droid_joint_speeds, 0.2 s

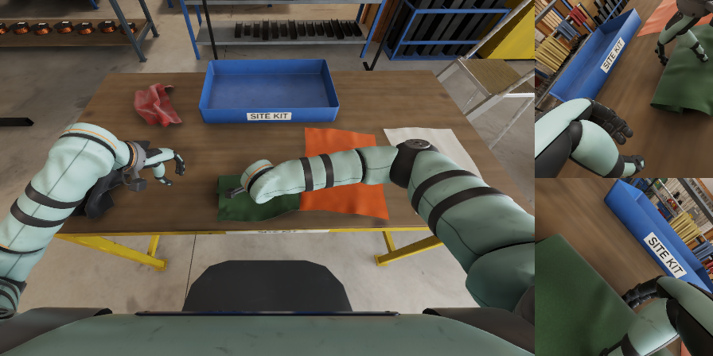R joints 66 23 -83 106 59 -108 133, 407 24 16, 0 0 -100, 100 2 0, 76, tips 13 -5 105, 18 83 106, 3 84 106. L joints 13 51 -9 133 86 -103 52, 373 240 107, -11 -2 -99, -90 44 9, 24, tips 13 -21 104, 18 -57 105, 4 -58 105. Torso joints 303. Base. Head 0 55. Camera 98 2 556, 52 0 -86, 0 -100 0

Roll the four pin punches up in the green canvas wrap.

[-0.01, 0.00, -0.01, -0.01, -0.03, 0.02, -0.01, 0.06, 0.000, 0.000, 0.000, 0.000, 0.000, 0.000, 0.000, 0.000, 0.000, 0.00, 0.00, 0.00, 0.00, 0.00, 0.00, 0.00, 0.70, 0.000, 0.000, 0.000, 0.000, 0.000, 0.000, 0.000, 0.000, 0.000, 0.000, 0.000, 0.000, 0.00, 0.00, 0.00]
